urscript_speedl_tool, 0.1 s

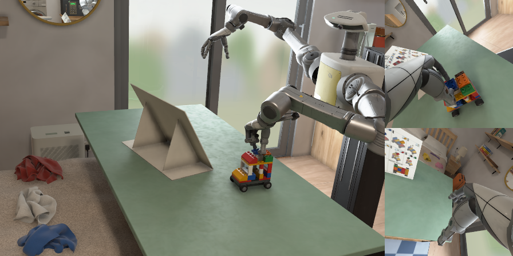R 144 422 2225, 0 100 0, -99 0 -12, 104, tips 9 -10 133, 25 112 135, 6 113 135, -11 113 131. L 268 612 1466, 2 100 2, 38 1 -92, 13, tips 16 -30 123, 18 -70 124, 7 -48 68, -11 -46 60. Base. Camera 749, 2 34 94, 100 -6 0

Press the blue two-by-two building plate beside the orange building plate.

speedl(in_tool([0.000, 0.000, 0.000, 0.00, 0.00, 0.00]), a=5) # right
rq_move(0) # right
set_thumb([0.000, 0.000, 0.000]) # right
set_index([0.000, 0.000, 0.000]) # right
set_middle([0.000, 0.000, 0.000]) # right
set_ring([0.000, 0.000, 0.000]) # right
speedl(in_tool([0.008, 0.002, 0.012, 0.00, 0.00, 0.00]), a=5) # left
rq_move(255) # left
set_thumb([0.000, 0.000, 0.000]) # left
set_index([0.000, 0.000, 0.000]) # left
set_middle([0.000, 0.000, 0.000]) # left
set_ring([0.000, 0.000, 0.000]) # left
set_base([0.000, 0.000, 0.00])
